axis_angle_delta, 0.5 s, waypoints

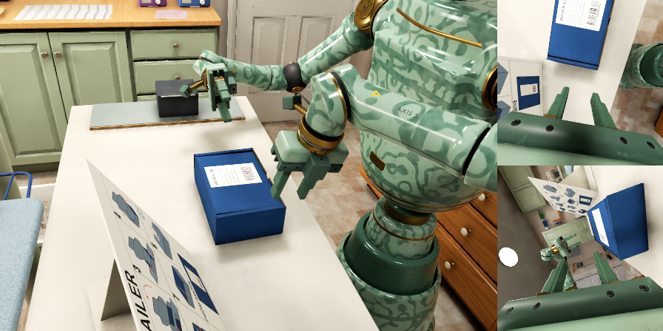R 495 -163 165, 5 99 -11, -11 -10 -99, 49. L 473 173 165, 16 -21 -96, -98 5 -17, 41. Base. Camera 744 679 606, -29 -77 -57, -95 31 6

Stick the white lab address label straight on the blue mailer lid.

done
